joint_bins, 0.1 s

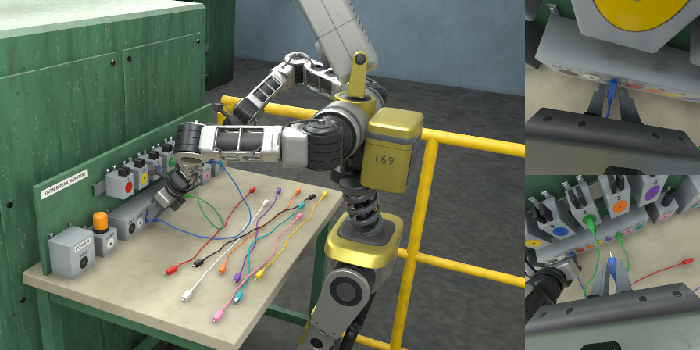R joints 100 28 -110 114 -125 77 -78, 487 -91 204, 58 -8 -81, -14 -99 0, 13. L joints 85 11 -125 73 -130 46 -86, 593 64 46, 59 0 -81, 1 -100 0, 26. Torso joints 466. Base. Camera -262 1305 809, 35 -85 -38, -91 -40 6

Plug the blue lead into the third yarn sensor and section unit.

128 128 128 128 128 128 128 0 129 129 128 131 127 129 130 59 128 128 128 128
